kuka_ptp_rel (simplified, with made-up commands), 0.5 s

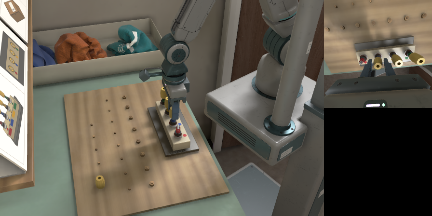R joints -71 21 0 132 1 27 4, 173 345 109, -1 -1 -100, 92 -39 -1, 33. Torso joints 517. Base. Camera -543 916 867, 63 -46 -63, -59 -81 0

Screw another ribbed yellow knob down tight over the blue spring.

PTP_REL {A1 11.82, A2 0.62, A3 13.20, A4 -0.07, A5 -10.01, A6 0.58, A7 -49.00}
